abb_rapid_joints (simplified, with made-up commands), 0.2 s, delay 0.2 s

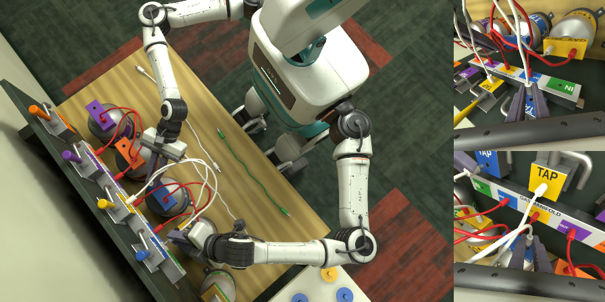R joints 87 24 -88 100 -132 57 56, 601 38 268, 65 40 -64, 52 -85 0, 16. L joints 93 58 -78 91 -82 61 -131, 617 233 353, 52 -46 -72, -11 80 -59, 15. Torso joints 343. Base. Camera 485 299 1354, -12 -20 -97, -85 53 0
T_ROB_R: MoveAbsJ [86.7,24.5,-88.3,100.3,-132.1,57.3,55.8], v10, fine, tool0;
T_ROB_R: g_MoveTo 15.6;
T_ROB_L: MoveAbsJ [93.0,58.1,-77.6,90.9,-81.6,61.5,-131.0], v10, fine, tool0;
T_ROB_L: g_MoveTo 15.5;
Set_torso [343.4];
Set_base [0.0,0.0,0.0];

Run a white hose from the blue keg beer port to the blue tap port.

T_ROB_R: MoveAbsJ [83.9,24.9,-89.1,100.5,-135.8,55.7,57.2], v60, fine, tool0;
T_ROB_R: g_MoveTo 0.0;
T_ROB_L: MoveAbsJ [92.6,55.6,-77.2,86.2,-80.7,61.9,-133.5], v100, fine, tool0;
T_ROB_L: g_MoveTo 0.0;
Set_base [-0.1,0.0,0.0];
